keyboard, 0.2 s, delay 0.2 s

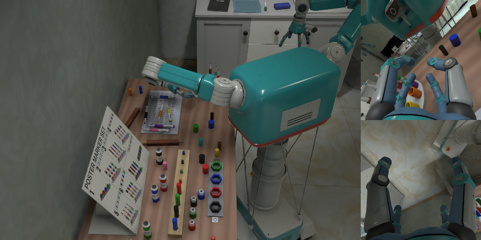R 555 1033 1672, 0 100 0, -99 0 -11, 126, tips 0 -73 123, 72 0 123, 0 72 123, -72 0 123. L 19 1152 1446, 92 17 -36, -35 -6 -93, 34, tips 0 24 123, 24 0 123, 0 -23 123, -23 0 123. Base. Camera 1259, -3 68 73, 100 4 0

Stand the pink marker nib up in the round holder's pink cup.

L> a18 f2 s15 i9 e9 j1
